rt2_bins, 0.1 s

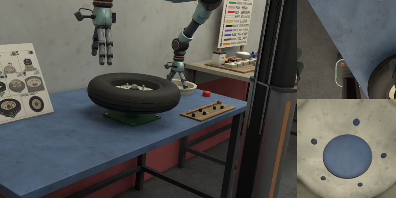R 15 -639 19, 0 0 -100, 19 -98 0, 126, tips 0 -86 136, 12 89 140, -12 89 140. L 638 91 315, 0 0 -100, 0 -100 0, 126, tips 0 75 145, 12 -74 147, -12 -74 147. Base. Camera 938 1267 528, -36 -89 -27, -93 35 9

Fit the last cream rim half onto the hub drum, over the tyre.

0 128 128 128 128 128 128 0 128 125 123 128 129 126 128 133 119 128 128 128 128 128 128 0 128 128 128 128 128 128 128 128 128 128 128 128
